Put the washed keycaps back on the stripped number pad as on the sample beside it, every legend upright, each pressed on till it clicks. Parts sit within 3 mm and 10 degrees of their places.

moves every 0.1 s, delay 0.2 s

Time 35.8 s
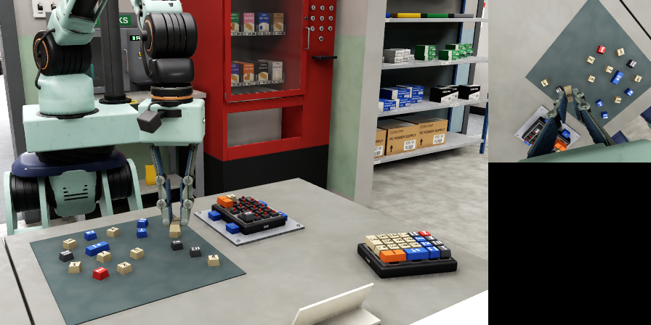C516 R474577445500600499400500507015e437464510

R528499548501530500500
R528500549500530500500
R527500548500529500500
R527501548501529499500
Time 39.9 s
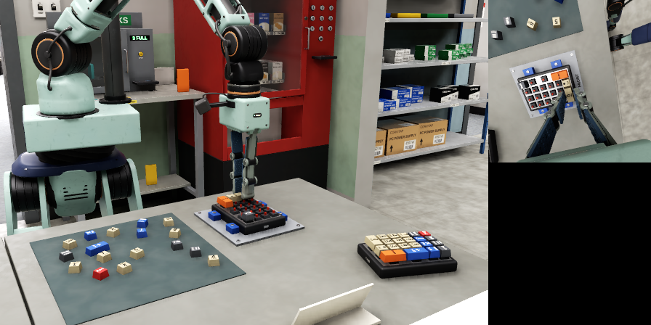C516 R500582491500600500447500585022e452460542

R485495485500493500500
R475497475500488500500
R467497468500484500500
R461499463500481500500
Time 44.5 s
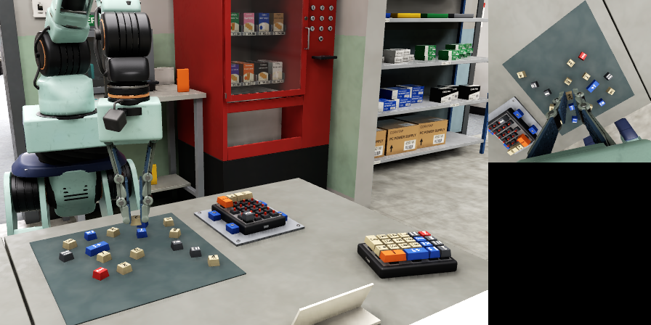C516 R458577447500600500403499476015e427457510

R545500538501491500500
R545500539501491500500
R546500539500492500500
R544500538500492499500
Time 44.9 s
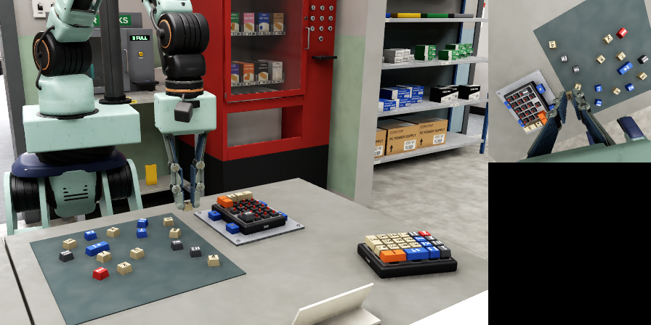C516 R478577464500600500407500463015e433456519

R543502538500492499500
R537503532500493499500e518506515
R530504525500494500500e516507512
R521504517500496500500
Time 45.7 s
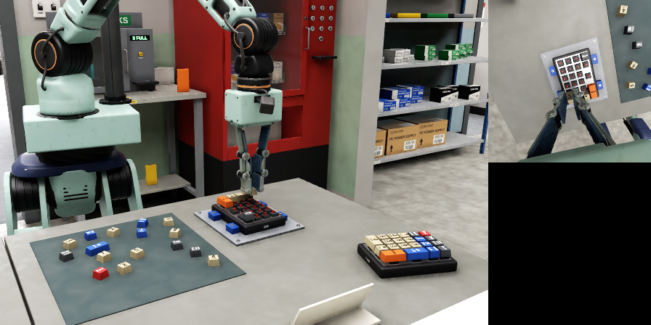C516 R505579488500600500415500448015e446459530

hold
hold
hold
R500503500499500500490
R500505500
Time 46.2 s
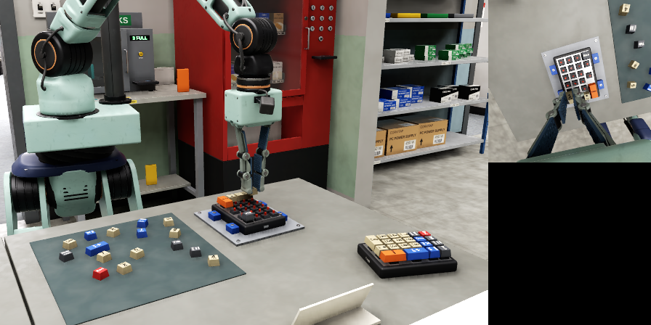C516 R504579488500600501415500447015e446459529

R500507500
R500506499
R500506500
R500506500
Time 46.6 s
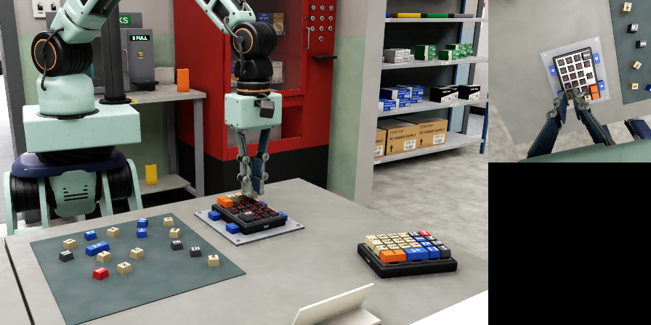C516 R504581488500600500415500447014e446460529

R500507500
R500509500
hold
hold
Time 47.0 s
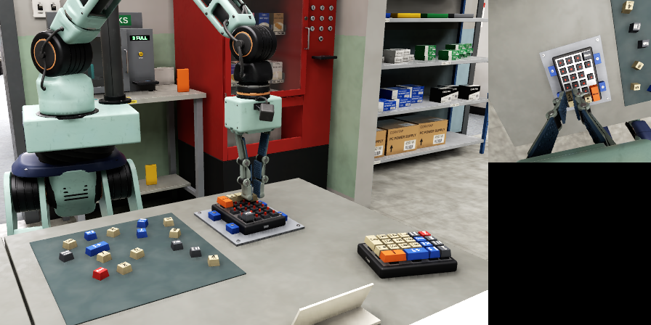C516 R504582488501600500415500447014e447461529

R499504501
R499500501
R499499501
hold
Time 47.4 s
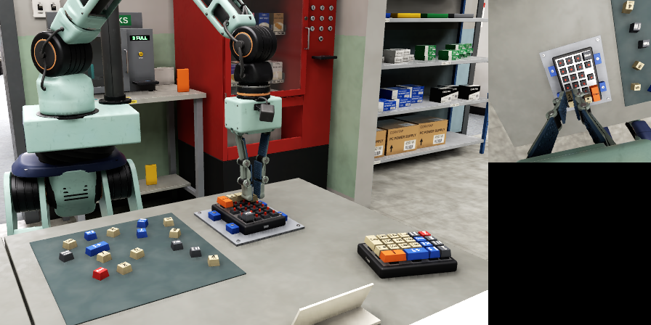C516 R505583488501600500415500447014e447461529

hold
R500500500500500500500
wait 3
R500500500500500500510
R500500500500500500507
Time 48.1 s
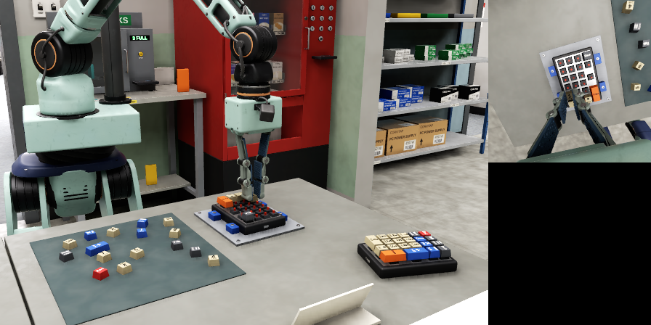C516 R505583488500600500415500447014e447461529

hold
hold
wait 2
R500493500
R499486499
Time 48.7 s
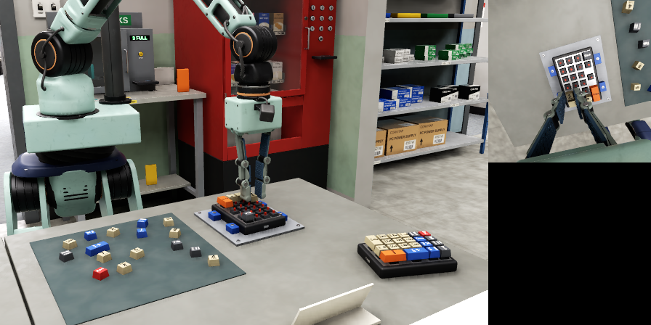C516 R505583488500600500415500447022e447461529

R495488492501501500500
R490495482501503501500
R484498470500506501500
R479498462500507500500
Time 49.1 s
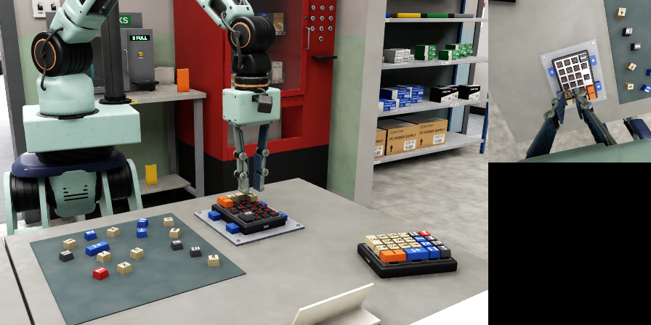C516 R503578485500600500414500448022e445459529

R475499455500508500500
R473500451500509500500
R474502450500509500500
R474505451500509500500
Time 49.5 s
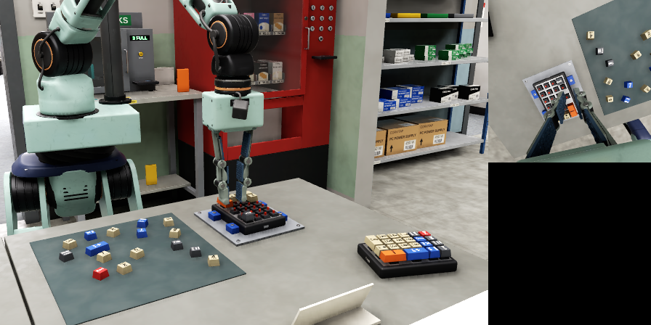C516 R494578467500600500409500459022e443461522

R477513458499508500500
R482520467499506500500
R489518479499504500500
R493512487
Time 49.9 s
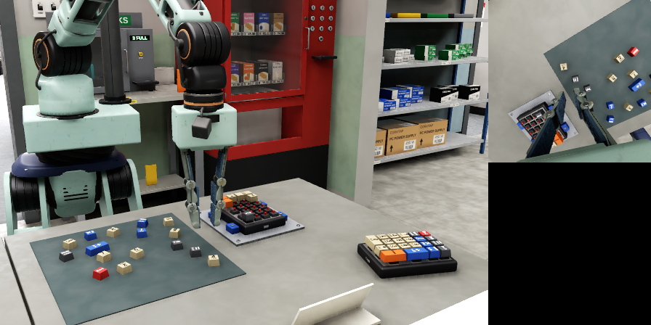C516 R483582448500600500404500471022e440467510

R497505494499501500500
R499502498
hold
hold
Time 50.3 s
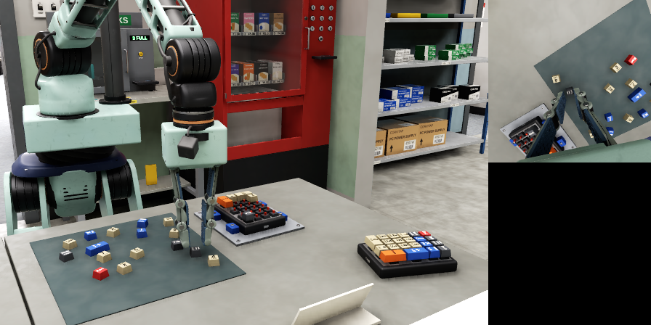C516 R481586442500600500404500474022e440472506

hold
hold
R499503500
R498506501500499500500
R499507501
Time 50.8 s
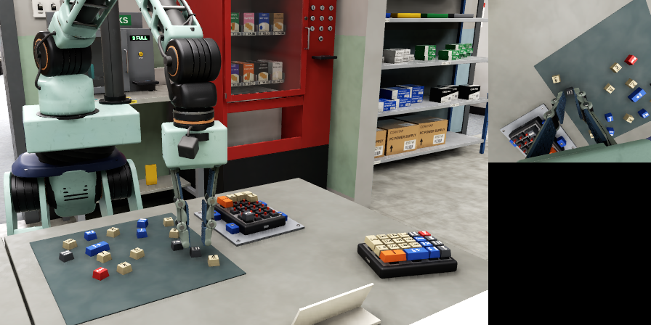C516 R481586442500600500404500474022e440472506

R500505500
R500503500
R500502500
hold
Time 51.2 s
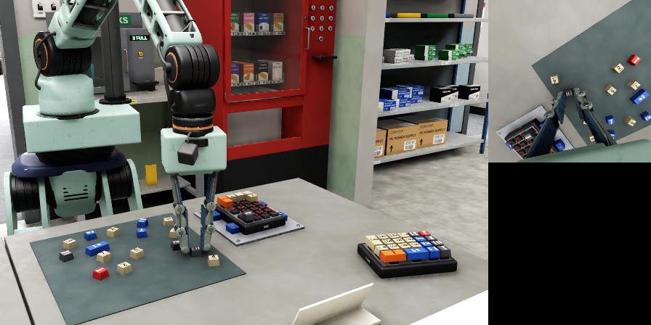C516 R480589443500600500404500473022e440472505

R500501500500500500489
hold
hold
hold
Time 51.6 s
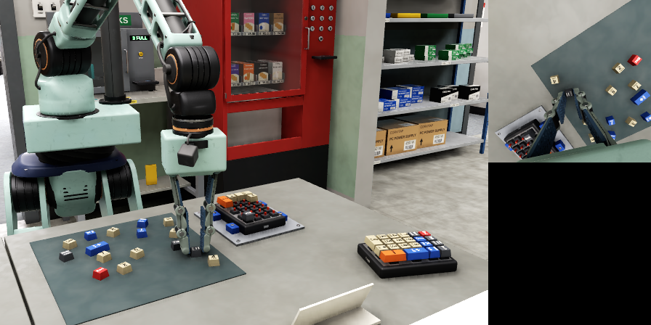C516 R480589443500600500404500473016e440473505

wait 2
R500494500
R501487501500501500500
R505484505500507500500
R511484510500515500500
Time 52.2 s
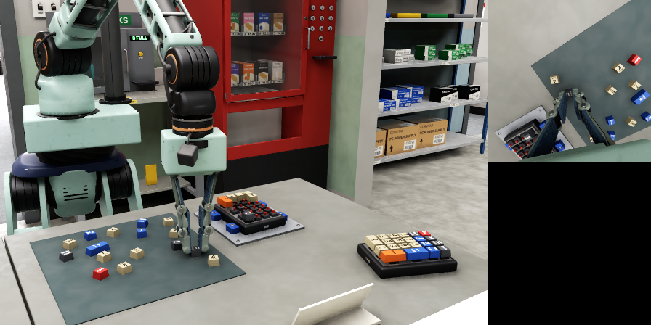C516 R480588443500600500404500473015e440472505

R518483516500524500500
R524482521500532499500
R527486525500537500500
R529492527500540500500
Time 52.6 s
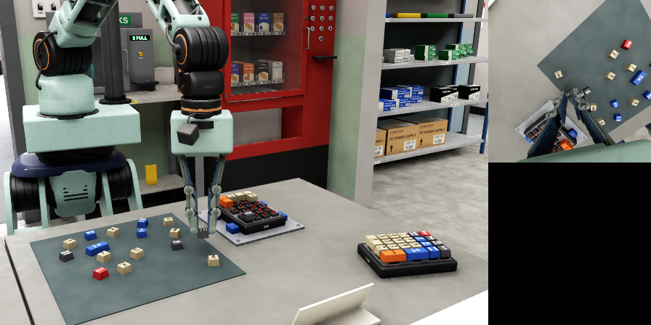C516 R485581447500600500400500495015e442469510

R530498528500542500500
R529501527500541499500
R525503522500534499500
R519503517500527500500
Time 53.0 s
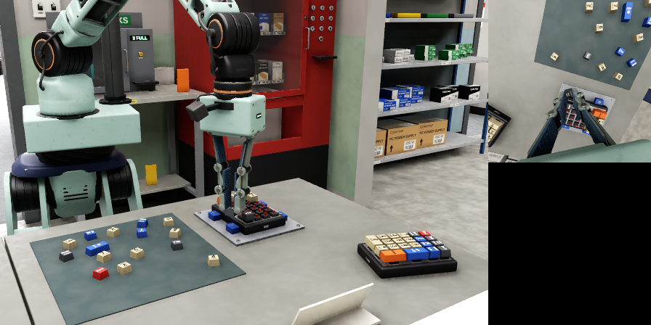C516 R497577459500600500414500552015e450468521

R513503512500519500500
R508502508500512499500
R503501503
hold
